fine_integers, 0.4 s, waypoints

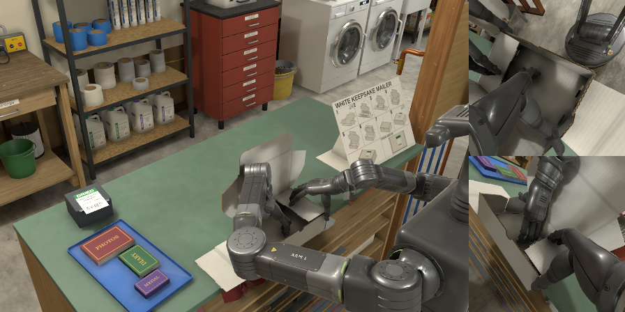R 451 -78 941, 18 10 -98, 89 42 20, 96, tips 15 -13 123, 21 107 123, 4 107 125, -13 108 121, -28 105 102. L 511 76 894, 20 35 -92, 43 81 40, 96, tips 15 37 105, 21 -130 107, 4 -131 108, -13 -131 104, -31 -125 83. Base. Camera -196 867 1869, 61 -58 -54, -68 -73 1
45076,-7776,94076,16231,25620,2729,9600,1511,-1283,12263,2090,10708,12336,401,10684,12515,-1257,10802,12086,-2781,10538,10157,51074,7598,89414,7193,28851,5963,9600,1517,3673,10511,2079,-12990,10669,394,-13074,10786,-1260,-13081,10432,-3069,-12515,8322,0,0,0

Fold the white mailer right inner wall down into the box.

44828,-8558,93552,15042,26680,2506,9600,1454,-2199,11635,2094,11493,11893,341,11800,11878,-1262,11603,11639,-2834,11268,9562,51018,7843,88682,7260,28776,6424,9577,1583,3489,10633,2065,-13027,10737,402,-13104,10836,-1253,-13083,10426,-3074,-12524,8319,-3,-3,-2
